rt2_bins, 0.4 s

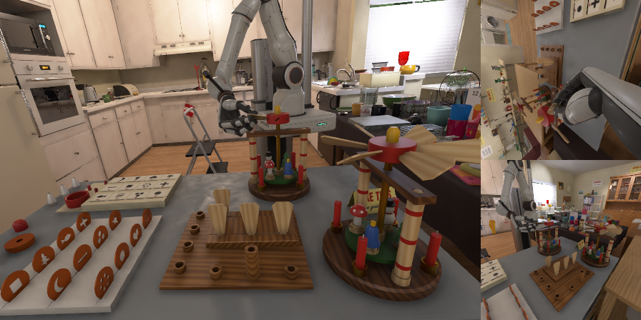R 400 -280 223, 86 51 4, 33 -49 -81, 1, tips 21 54 177, 34 76 178, 9 76 178, -14 61 80, -31 59 72. Base. Camera 1154 -481 371, -92 19 -35, 23 97 -8

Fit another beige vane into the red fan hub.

0 128 128 128 128 128 128 227 128 120 128 128 137 128 128 136 128 128 126 131 128 127 131 128 128 128
